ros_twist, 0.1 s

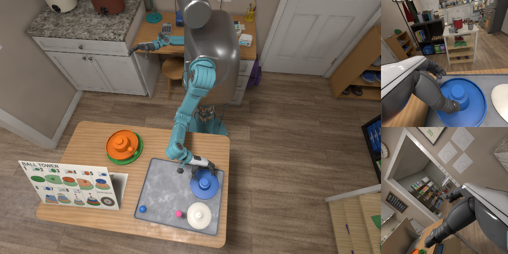R 428 -157 236, 34 94 0, 94 -34 3, 96, tips 15 -12 123, 21 106 124, 4 106 125. L 62 589 101, -12 47 -87, 97 25 0, 75, tips 15 -2 124, 21 -92 125, 4 -92 125. Base. Camera 100 835 1075, 1 -48 -88, -100 4 -4

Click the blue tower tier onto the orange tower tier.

right_twist: {linear: {x: 0.000, y: 0.000, z: 0.000}, angular: {x: 0.00, y: 0.00, z: 0.00}}
right_gripper: {position: 0.096}
right_thumb: {thumb_x: 0.000, thumb_y: 0.000, thumb_z: 0.000}
right_index: {index_x: 0.000, index_y: 0.000, index_z: 0.000}
right_middle: {middle_x: 0.000, middle_y: 0.000, middle_z: 0.000}
left_twist: {linear: {x: -0.002, y: 0.051, z: -0.135}, angular: {x: 0.00, y: 0.00, z: 0.00}}
left_gripper: {position: 0.068}
left_thumb: {thumb_x: 0.001, thumb_y: 0.061, thumb_z: -0.010}
left_index: {index_x: 0.000, index_y: -0.027, index_z: -0.010}
left_middle: {middle_x: 0.000, middle_y: -0.010, middle_z: 0.000}
cmd_vel: {linear: {x: 0.000, y: 0.000}, angular: {z: 0.00}}
